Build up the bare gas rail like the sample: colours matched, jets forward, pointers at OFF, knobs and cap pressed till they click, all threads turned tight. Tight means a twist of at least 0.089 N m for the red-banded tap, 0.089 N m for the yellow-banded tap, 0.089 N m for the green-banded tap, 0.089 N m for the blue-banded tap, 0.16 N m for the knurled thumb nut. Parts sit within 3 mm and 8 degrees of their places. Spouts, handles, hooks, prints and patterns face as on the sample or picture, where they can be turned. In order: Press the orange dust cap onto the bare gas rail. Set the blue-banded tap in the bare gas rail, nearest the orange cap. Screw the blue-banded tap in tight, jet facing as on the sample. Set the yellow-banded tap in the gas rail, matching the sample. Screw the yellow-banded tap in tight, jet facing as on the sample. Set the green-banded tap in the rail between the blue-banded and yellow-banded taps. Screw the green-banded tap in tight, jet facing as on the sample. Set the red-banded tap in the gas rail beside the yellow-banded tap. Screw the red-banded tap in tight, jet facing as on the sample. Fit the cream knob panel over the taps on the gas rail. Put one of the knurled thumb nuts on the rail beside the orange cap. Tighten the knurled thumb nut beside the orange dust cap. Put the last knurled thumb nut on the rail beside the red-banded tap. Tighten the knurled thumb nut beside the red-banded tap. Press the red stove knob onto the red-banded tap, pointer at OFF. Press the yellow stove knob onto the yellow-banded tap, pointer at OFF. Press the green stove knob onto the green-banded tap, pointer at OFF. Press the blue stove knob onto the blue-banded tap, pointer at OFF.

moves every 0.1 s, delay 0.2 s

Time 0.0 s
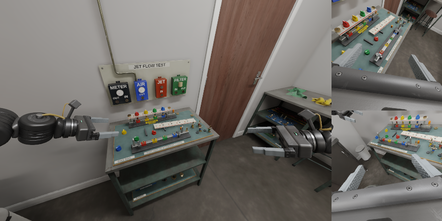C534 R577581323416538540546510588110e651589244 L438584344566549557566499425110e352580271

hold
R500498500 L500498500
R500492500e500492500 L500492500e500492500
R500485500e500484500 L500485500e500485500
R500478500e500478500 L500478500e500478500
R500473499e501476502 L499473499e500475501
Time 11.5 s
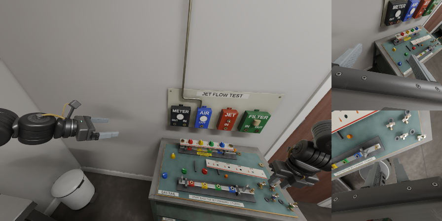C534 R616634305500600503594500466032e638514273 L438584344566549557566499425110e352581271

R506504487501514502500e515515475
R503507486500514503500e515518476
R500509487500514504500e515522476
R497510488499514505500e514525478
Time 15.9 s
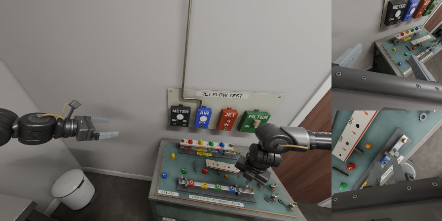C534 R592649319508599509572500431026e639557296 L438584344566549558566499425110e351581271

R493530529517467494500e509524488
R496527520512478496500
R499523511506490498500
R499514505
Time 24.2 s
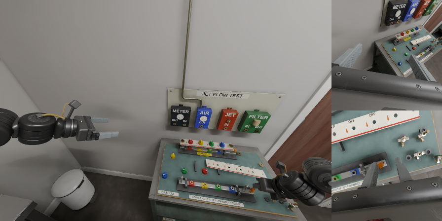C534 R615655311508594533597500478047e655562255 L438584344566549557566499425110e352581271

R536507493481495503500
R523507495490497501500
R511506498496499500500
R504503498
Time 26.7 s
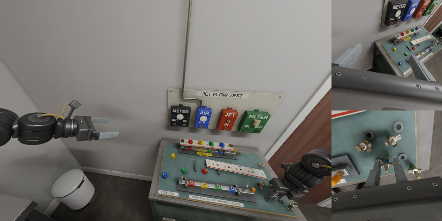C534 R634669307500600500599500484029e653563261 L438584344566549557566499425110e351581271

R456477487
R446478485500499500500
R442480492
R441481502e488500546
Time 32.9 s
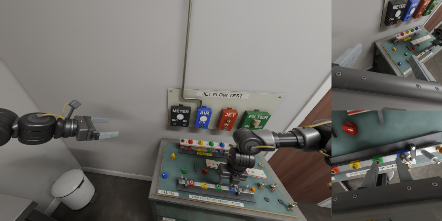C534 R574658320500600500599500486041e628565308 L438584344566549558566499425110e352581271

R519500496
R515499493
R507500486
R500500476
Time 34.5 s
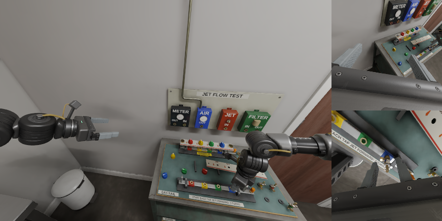C534 R584659315500600500565500576041e636564299 L438585344566549557566499425110e352581271

R499500500500444500500e498499502
R500500500500445500500
R500499500500449500500
R500500499500459500500
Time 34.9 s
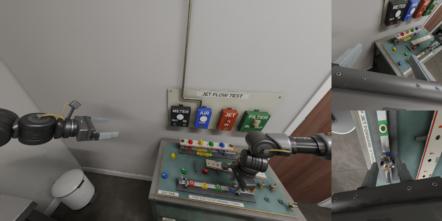C534 R584659315500600500502500600041e636564299 L438585344566549557566499425110e352581271

R500500499500472500500
R500500500500486500500
hold
hold
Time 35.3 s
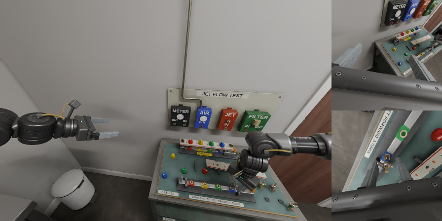C534 R584658315500600500437500578041e636564299 L438584344566549557566499425110e352581271

hold
R501496500
R501492500e500492500
R500491500
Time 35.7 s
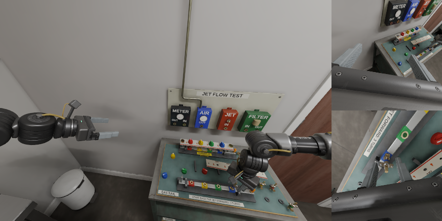C534 R584658315500600500435500576041e636564299 L438584344566549557566499425110e352581271

R500494499
R500497499
hold
hold
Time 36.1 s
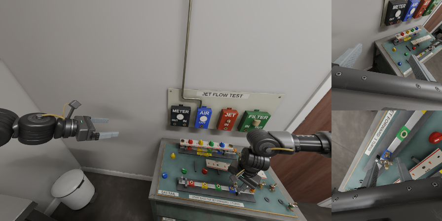C534 R584655315500600500435500576041e637562299 L438585344566549557566499425110e352581271

R500500500500500500460
hold
hold
hold
hold
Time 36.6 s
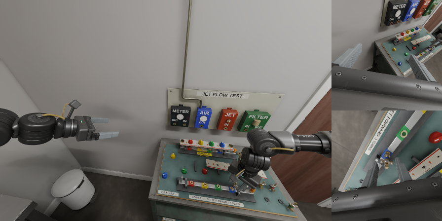C534 R584655315500600500435500576033e637561298 L438585344566549557566499425110e352581271

hold
R500500500500502500500
R500500500500513500500
R500500500500527500500
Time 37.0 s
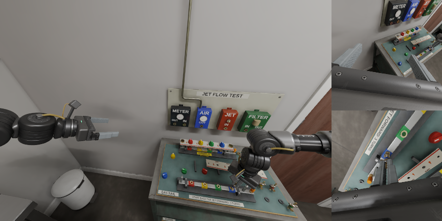C534 R584655315500600500435500576005e637561298 L438585344566549557566499425110e352581271

R500500500500542500500
R500500500500552500500
R500500500500557500500e501499500
R500500500500558500500
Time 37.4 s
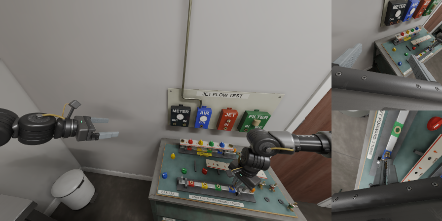C534 R584655315500600500464500593005e637562298 L438585344566549557566499425110e352581271

R500500500500558500500
R500500500500558500500
R500500500500558500500e501498500
R500500500500559500500
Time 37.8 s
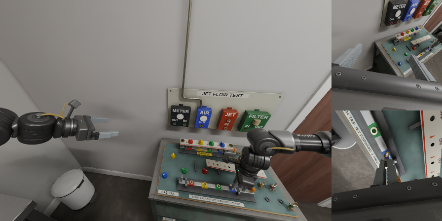C534 R584655315500600500543500590005e637562298 L438584344566549557566499425110e352580271

R500500500500558500500
R500500500500558500500
R500500500500558500500e501498500
R500500500500558500500
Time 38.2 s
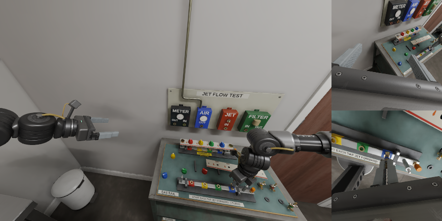C534 R584655315500600500596500529005e637562298 L438584344566549557566499425110e352581271

R500500500500558500500
R500500500500558500500
R500500500500558500500
R500500500500559500500e500497501
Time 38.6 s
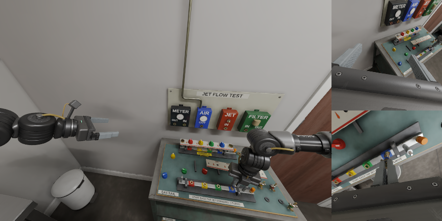C534 R584655315500600500587500450005e637562298 L438585344566549557566499425110e352581271

R500500500500559500500
R500499500500558500500
R500500500500558500500
R500500500500559500500
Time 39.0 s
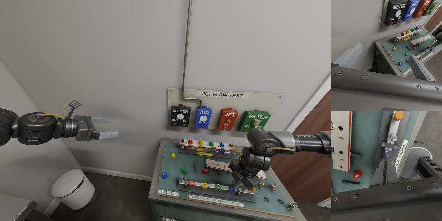C534 R584655315500600500522500403005e637562298 L438584344566549558566499425110e352581271

R500500500500559500500
R500500500500559500500e500497501
R500500500500559500500
R500500500500557500500
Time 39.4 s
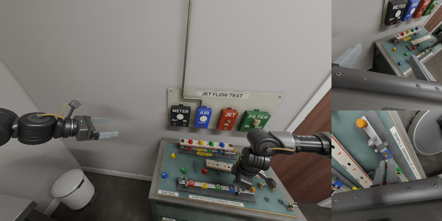C534 R584655315500600500453500412006e637563298 L438584344566549557566499425110e351581271

R500500500500549500500
R500500500500538500500
R500500500500522500500
hold
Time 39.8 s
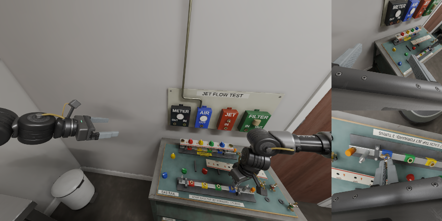C534 R584655315500600500402500480006e637562298 L438584344566549557566499425110e352580271

hold
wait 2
R500500499500499500500
R500500499500490500500
R500500499500478500500
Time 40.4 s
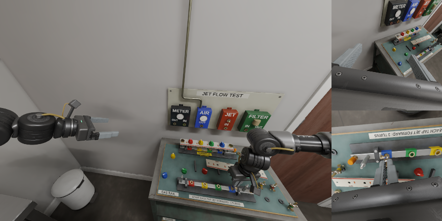C534 R584655315500600500400500499005e637563298 L438584344566549557566499425110e352580271

R500500499500465500500e499497501
R500500500500458500500
R500500500500454500500
R500500500500455500500
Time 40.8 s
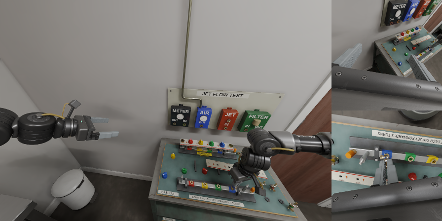C534 R584655315500600500404500472005e637562298 L438584344566549557566499425110e352580271

R500500500500461500500
R500500500500469500500
R500500500500483500500
R500500500500493500500
